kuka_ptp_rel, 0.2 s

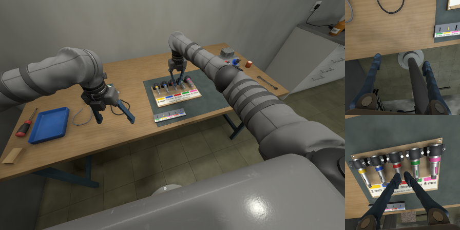R joints 75 15 -63 40 100 -114 55, 714 -214 69, 0 0 -100, 7 -100 0, 10. L joints 87 40 -83 118 129 -117 103, 440 135 161, 0 0 -100, -25 -97 0, 124. Camera 91 -19 596, 58 -15 -80, -26 -97 0

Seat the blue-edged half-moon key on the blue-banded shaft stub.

R: PTP_REL {A1 -1.58, A2 4.51, A3 -0.31, A4 10.96, A5 3.73, A6 -3.93, A7 8.12}
